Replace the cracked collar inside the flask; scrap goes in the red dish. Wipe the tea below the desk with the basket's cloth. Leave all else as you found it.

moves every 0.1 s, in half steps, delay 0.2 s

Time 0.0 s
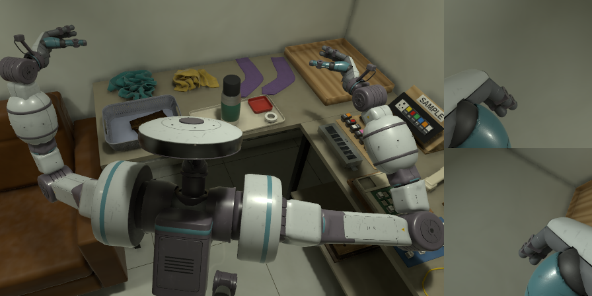C547 R595671527414493551549514586119t521486652i530630654m506630655e654729380 L370659534582504557557489419119t521513652i530370654m506370654e350765446

hold
B500499501
B499496502
B498493504
B497489507
B497485510
B496481512
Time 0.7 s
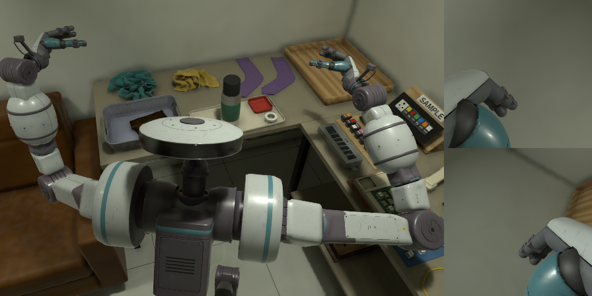C547 R595671528414493550549514586119t521486652i530630654m506630655e657729382 L371659532582504558558489419119t521513652i530370654m506370654e351765443

B495478514
B494475516
B494473517
B494470519
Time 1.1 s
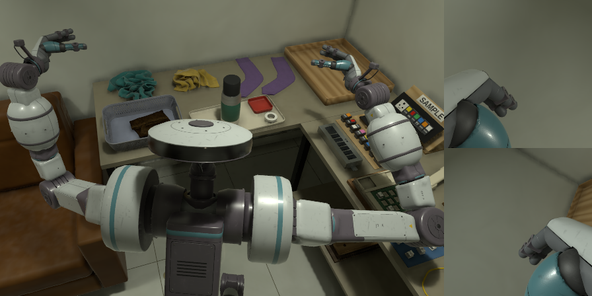C547 R597671529412494547545514588119t521486652i530630654m506630655e664729386 L372659525579504561561489421119t521513652i530370654m506370654e357765435

B493467521
B493465522
B492463523
B492462524
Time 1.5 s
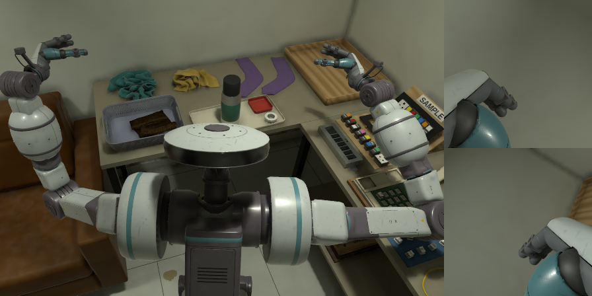C547 R599671532409493541540514591119t521486652i530630654m506630655e675729392 L376659513575504566566489425119t521513652i530370654m506370654e365765423

B492461525
B492461525
B491460525
B491460525
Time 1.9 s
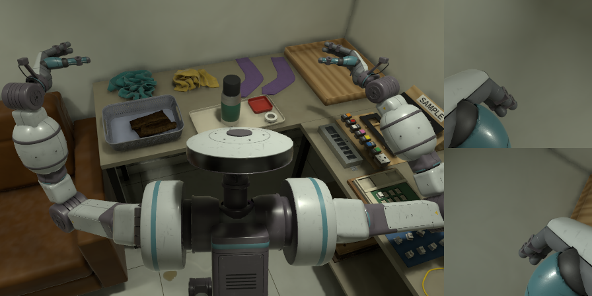C547 R602671534406493535534514593119t521486652i530630654m506630655e688729401 L380659502571504570570489430119t521513652i530370654m506370654e376765410

B492460525
B492461525
B492462524
B492463523
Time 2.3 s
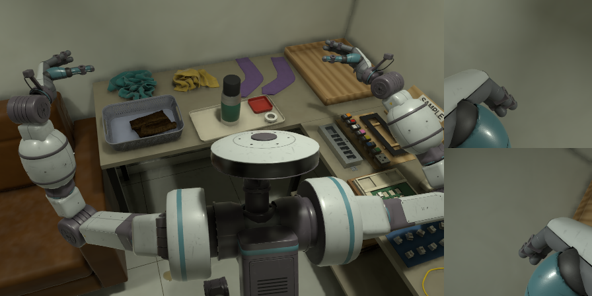C547 R605671538404493527526514596119t521486652i530630654m506630655e700729411 L387659487565504576576490436119t521513652i530370654m506370654e389765397

B492465522
B493467521
B494470520
B494472518
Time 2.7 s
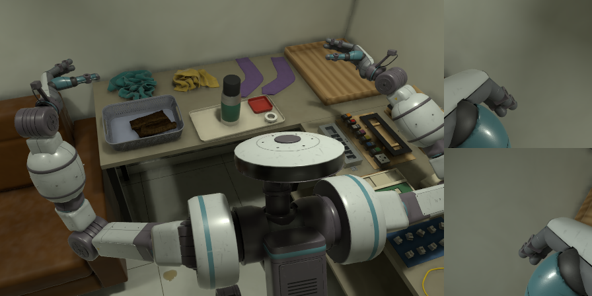C547 R608671541402493521519514597119t521486652i530630654m506630655e711729421 L393659476560504580580490441119t521513652i530370654m506370654e401765386

B494475516
B495478513
B496482511
B497485510
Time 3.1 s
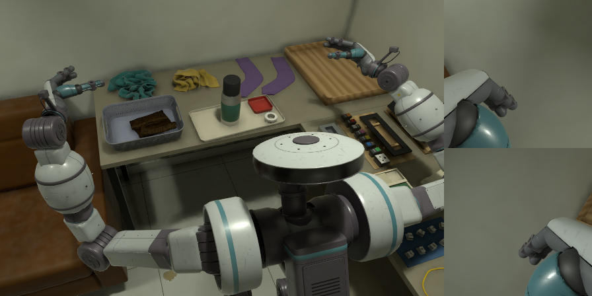C547 R609671544402493516515514598119t521486652i530630654m506630655e718729429 L397659469556504583583489444119t521513652i530370654m506370654e410765379

B497489508
B498492505
hold
hold
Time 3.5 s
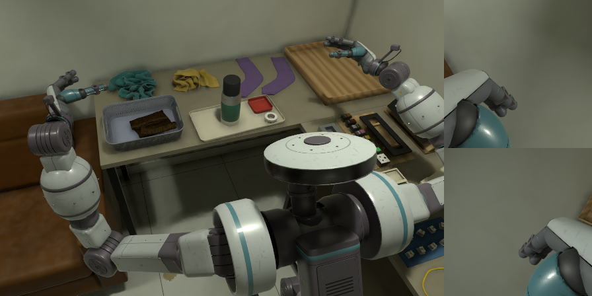C547 R609671545401493514513514598119t521486652i530630654m506630655e721729432 L400659465554504584584489447119t521513652i530370654m506370654e415765375

hold
hold
hold
hold
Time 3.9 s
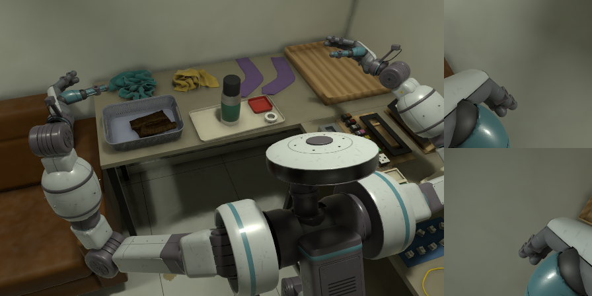C547 R609671545401493514513514598119t521486652i530630654m506630655e721729432 L400659465554504584584489447119t521513652i530370654m506370654e415765375

hold
hold
hold
hold
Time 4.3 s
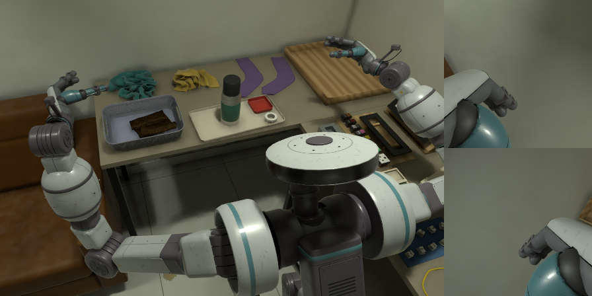C547 R610671545401493514513514598119t521486652i530630654m506630655e721729432 L400659465554504584584489447119t521513652i530370654m506370654e415765375

R498498500500500502500
R496496498498498504500
R494492495495496508500e500496502
R492490495493496509500e502494500
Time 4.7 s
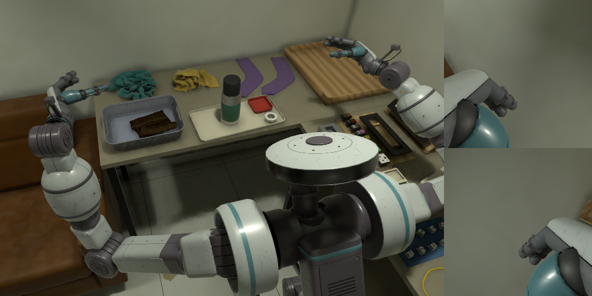C547 R609671545401493513512514598119t521486652i530630654m506630655e721729433 L400659465554504584584489447119t521513652i530370654m506370654e415765375

R488486495491496513500e500492504
R487484493490494515500e500496504
R485482490488492519500e500496504
R483480490486492521500e499492506
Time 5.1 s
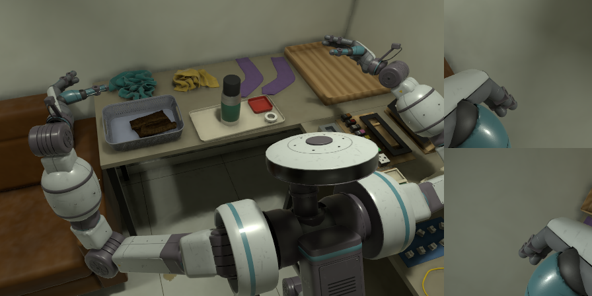C547 R607668544402485511508521598119t521486652i530630654m506630655e721727433 L400659465554504584584489447119t521513652i530370654m506370654e415765375

R483476490484490522500e497490510
R483472490481490526500e497490510
R483472490477488528500e499488508
R483472490475488529500e499486508
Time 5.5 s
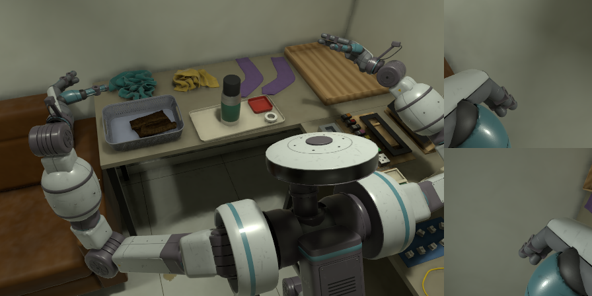C547 R604662541404471507497532595119t521486652i530630654m506630655e720726435 L400659465554504584584489447119t521513652i530370654m506370654e415765375

R485470490473488531500e499486506
R485468490472486533500e502486504
R487468491470486535500e497484510
R489470493466486537500e497484510
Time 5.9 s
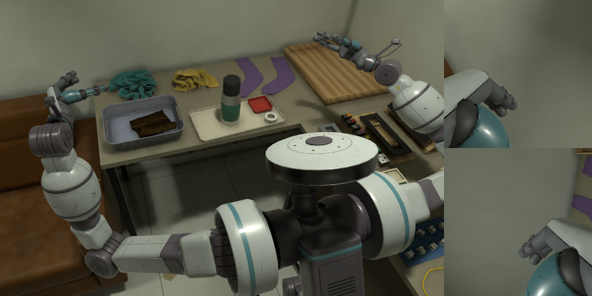C547 R601655539413452506480546586119t521486652i530630654m506630655e720722437 L400659465554504584584489447119t521513652i530370654m506370654e415765375

R490468495462484536500e502482504
R492470497462484538500e499480506
R494472499460484540500e499480506
R496476504455484541500e499480506
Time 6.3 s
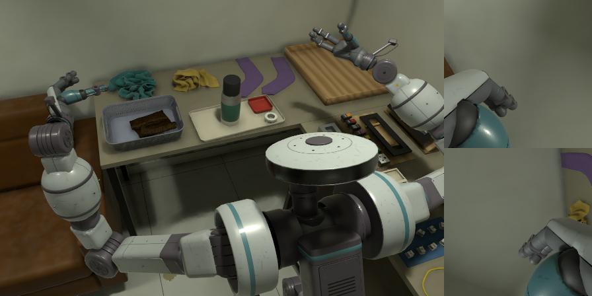C547 R599648538428432512457558569119t521486652i530630654m506630655e720719438 L400659465554504584584489447119t521513652i530370654m506370654e415765375

R499476508453482541500e502478504
R501482508451482541500
R505486511449484543500
R505488513449484543500
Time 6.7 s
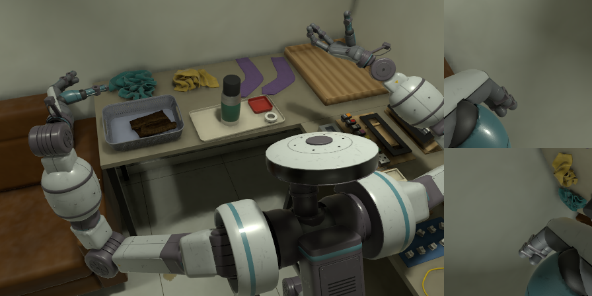C547 R600642540451419532429559538119t521486652i530630654m506630655e720714439 L400659465554504584584489447119t521513652i530370654m506370654e415765375

R506494515447484543500
R508500517445484544500
R510504519443484546500
R510510519443486546500
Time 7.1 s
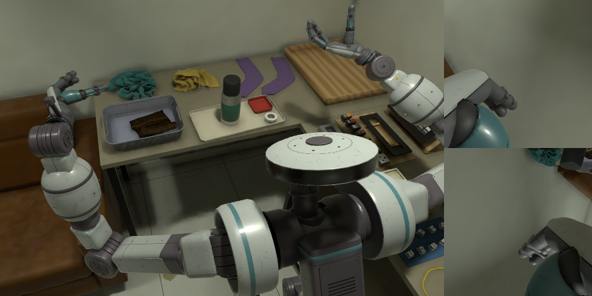C547 R602640544469423556411544512119t521486652i530630654m506630655e721710439 L400659465554504584584489447119t521513652i530370654m506370654e415765375

R510516519443486546500
R510522517441486546500
R512528517439488546500
R512528515441490548500
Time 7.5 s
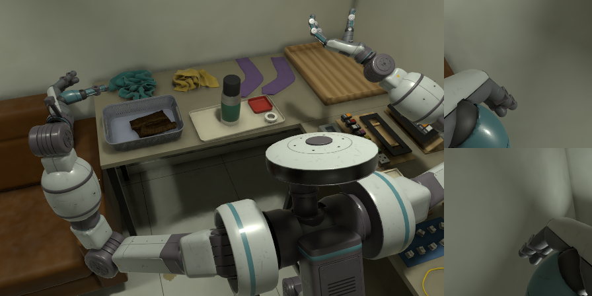C547 R605644549485445582401511489119t521486652i530630654m506630655e721706438 L400659465554504584584489447119t521513652i530370654m506370654e415765375

R513534513441490548500e505484492
R511540511441492548500e505486490
R511540507441494548500e507484491
R510546505441496548500e507486491
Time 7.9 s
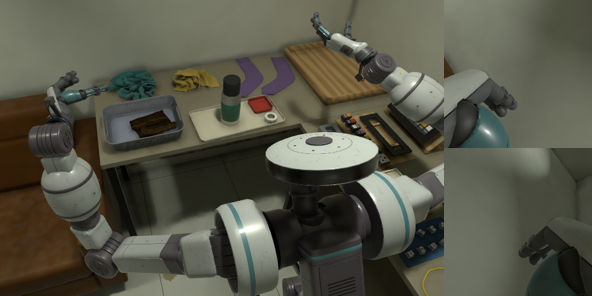C547 R608652553491481598406470486119t521486652i530630654m506630655e722702436 L400659465554504584584489447119t521513652i530370654m506370654e415765375

R510544501443496548500e507488489
R510548499443498548500e507492489
R510548497443500548500e505492488
R509546493445502546500e505490487 Le500500498
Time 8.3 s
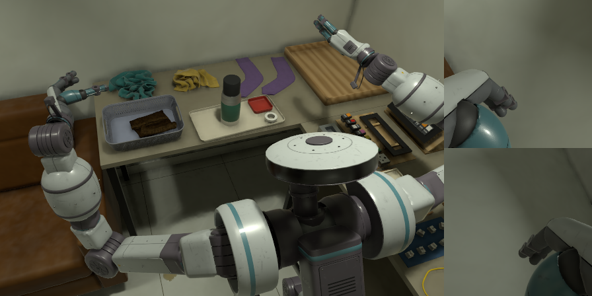C547 R609664554488521597423436504119t521486652i530630654m506630655e724700434 L400659465554504584584489447119t521513652i530370654m506370654e415765375

R505548490445502544500e505494488
R505546487445504544500e505498488
R506546485447504543500e505496487
R504544482449506541500e505494487 Le500500498
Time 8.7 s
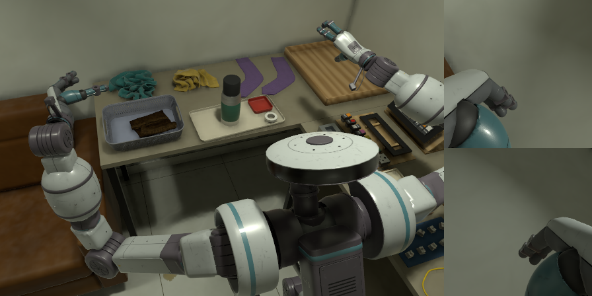C547 R611675552476552582449421535119t521486652i530630654m506630655e725699431 L400659465554504584584489447119t521513652i530370654m506370654e415765375

R502542482452506539500
R500540480450508539500
R502540480452510537500
R502536480456510534500
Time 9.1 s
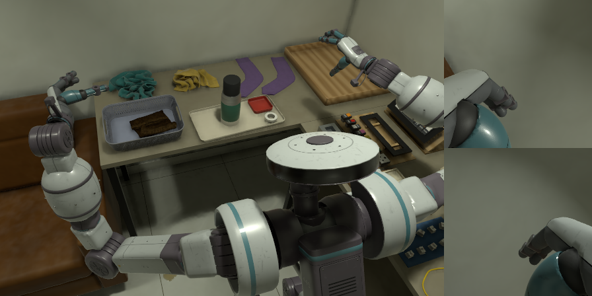C547 R611685547460569561474428565119t521486652i530630654m506630655e726698428 L400659465554504584584489447119t521513652i530370654m506370654e415765375

R500534478458508532500
R498530478461508528500
R498528480463508526500
R498528480465508524500
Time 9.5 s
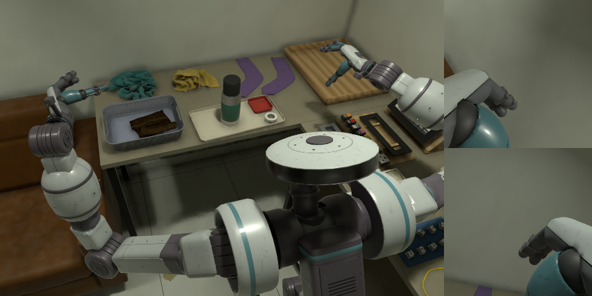C547 R610693542446573541495449586119t521486652i530630654m506630655e727699426 L400659465554504584584489447119t521513652i530370654m506370654e415765375

R498526480467508523500
R496522479470508519500
R498518482472506517500
R498516484476506516500
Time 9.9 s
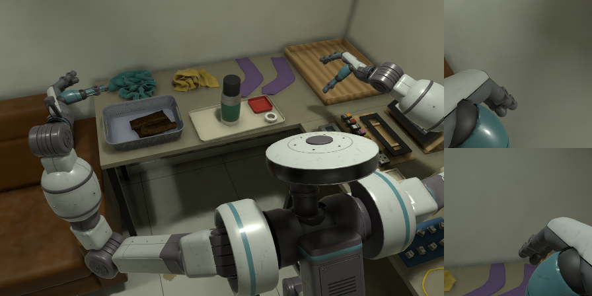C547 R609699536434571525509475596119t521486652i530630654m506630655e727699425 L400659465554504584584489447119t521513652i530370654m506370654e415765375

R498514486478506514500
R497512488483504512500
R497510490485504508500
R499510492487504507500
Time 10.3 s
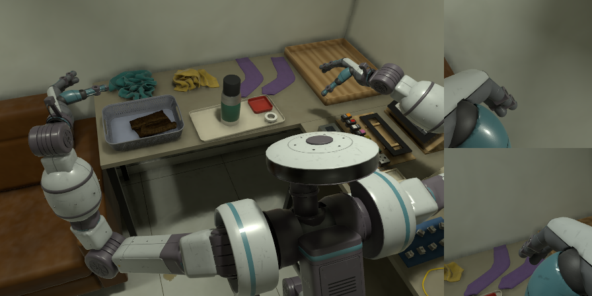C547 R608702533427566517515491599119t521486652i530630654m506630655e728700424 L400659465554504584584489447119t521513652i530370654m506370654e415765375

R499506494489502505500
R498504496494500503500
hold
hold
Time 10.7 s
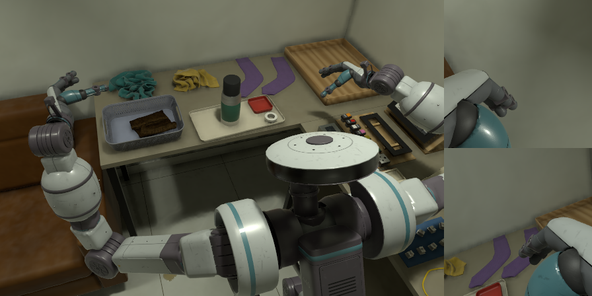C547 R608703531425564513517500599119t521486652i530630654m506630655e728700424 L400659465554504584584489447119t521513652i530370654m506370654e415765375

hold
R475500503t500502501i500498501m500497500 L517512508500498500500t500498501i500502501m500503500
R447500508t500506501i500494501m500494500 L538526516502496500500t500496501i500505501m500505500
R414502513t500509501i500491501m500491500 L559544528502494502500m500505500
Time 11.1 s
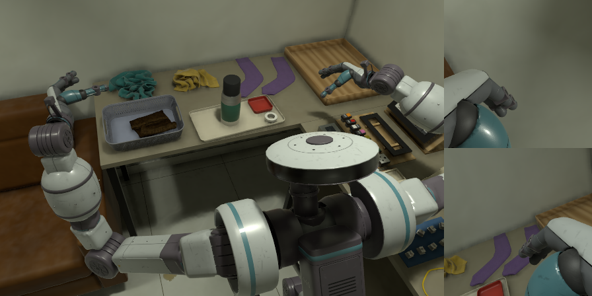C547 R606703531425564513517500599119t521487652i530629654m506630654e727699425 L401660465554504584584490447119t521513652i530371654m506371654e416766375

R396500517m500490500 L573554536502492502500t500497501i500501500m500501500
R388500516t500506500i500496500m500495500 L580560541502490502500t500491502i500504501m500502500
R388500516500502500500t500504500i500496500m500496500e439486598 L582560539502490502500t500498500i500501500
R386500516t500505501i500498500m500498500e431484597 L584560539502492502500t500497501i500503501
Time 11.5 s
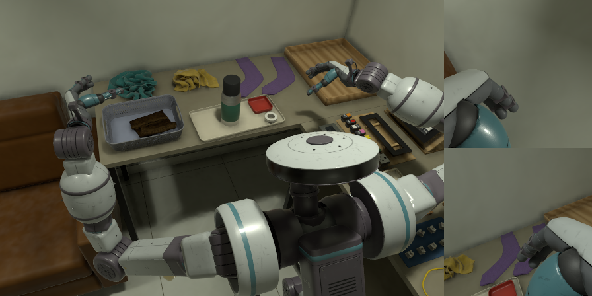C547 R586703534425565513516500599102t522497653i530619655m506619654e718698443 L415670472548504588588491452111t522507654i530376655m506375654e424777376

R386498516t500514501i500492501m500494500e426484595 L584560539500492500500t500491501i500507501m500504500
R386502516t499500500i500499500m500499500e422490590 L582562539500492500500t500502499i500500499m500501500
R386500516t500504500i500497500m500498500e416490586 L582560539502492502500i500497499e567554517
R388500516t500493499i500503499m500502500e413492581 L584560539502492502500
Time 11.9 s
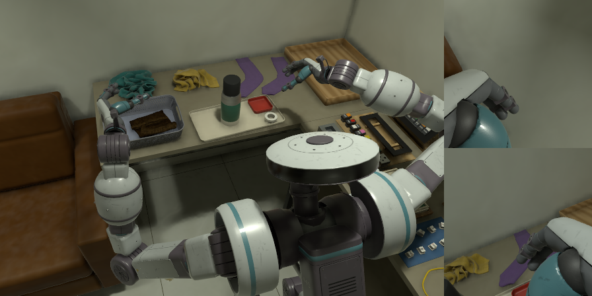C547 R565703537425565513517500599087t522506654i530613655m506615654e703695463 L431682479542504590590492458100t522500655i530382656m506378654e435788378

R394500515e416492571 L584560539502492502500m500499500
R414500513e430494555 L582562539502492502500
R439498510e446496538 L583560537502492502500
R467500505e474500519 L585560537502492502500
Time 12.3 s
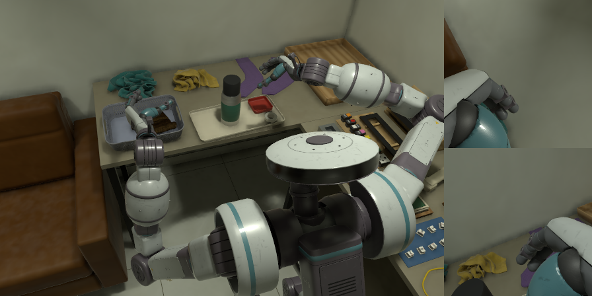C547 R542703541425565513517500599095t521500653i530616655m506616654e685693478 L448694488536503593593494464110t521507653i530377655m506377654e451799381

Re493500505 L586558539502492502500
R502500500500500502500 L586560539502492500500
R502498498 L584560539502490500500e594538502
L582562539500490502500e557526490
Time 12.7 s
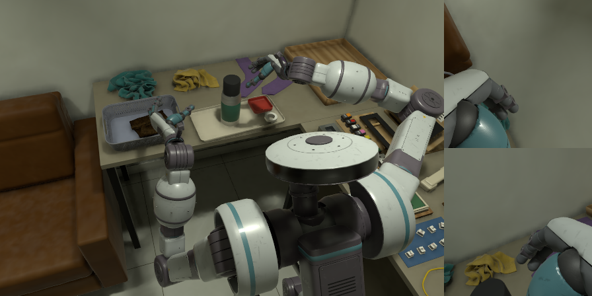C547 R536703542425565513517500599096t521500653i530616655m506616654e682693481 L465707496530502595595496470110t521507653i530377655m506377654e471809383

L582560541500492502500e524512484
L582560539502492502500e518508486
L582562539502492502500e513506493
L584560539502492502500e506502503
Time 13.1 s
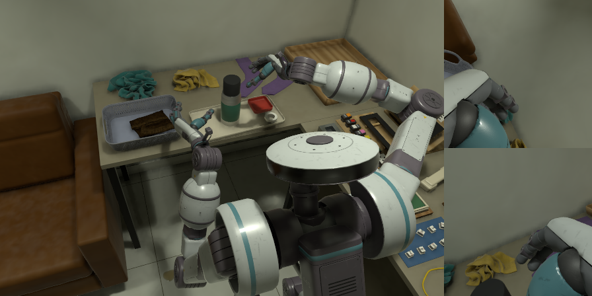C547 R536703541424564513517500599096t521500653i530616655m506616654e682693481 L485721506522502598598498478110t521507653i530377655m506377654e481813381

L582560539502492500500e507498511
L580560539502492500500e502496518
L577556536500492502500e497492526
L561544531500494502500e491488529
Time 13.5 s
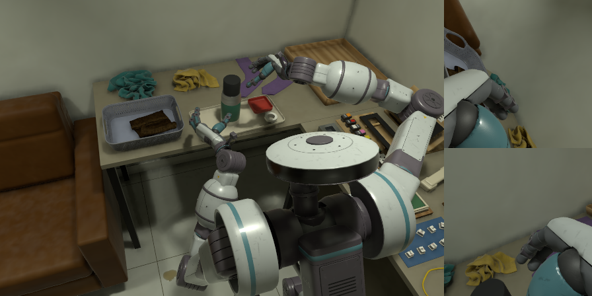C547 R536703542424564513517500599096t521500653i530616655m506616654e682693481 L500733513516500599599499484110t521507653i530377655m506377654e483813382

L544532521500496500500e502494520
L523518511
hold
hold
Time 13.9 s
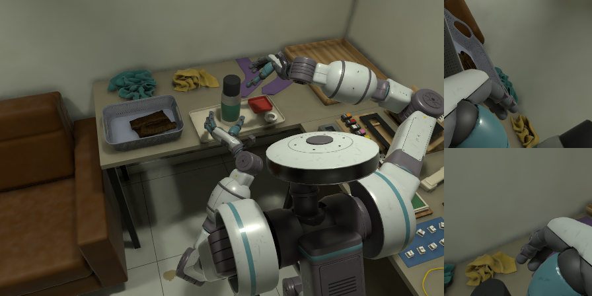C547 R536703542424564513517500599096t521500653i530616655m506616654e682693481 L512741519511500599599500489110t521507653i530377655m506377654e483812387

hold
hold
hold
R481508506 L504500523
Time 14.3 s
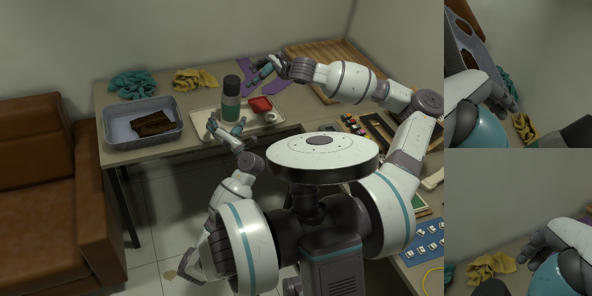C547 R536703541424564513517500599096t521500653i530616655m506616654e682693481 L512741519512500599599500488110t521507653i530377655m506377654e483812387

R462518514 L507498545e487480543
R450528519 L509500565500500502500e473466565
R448532519 L510502575t500497500i500501500m500502500e485468565
R450534513 L512502580t500494500i500505500m500505500e510476559
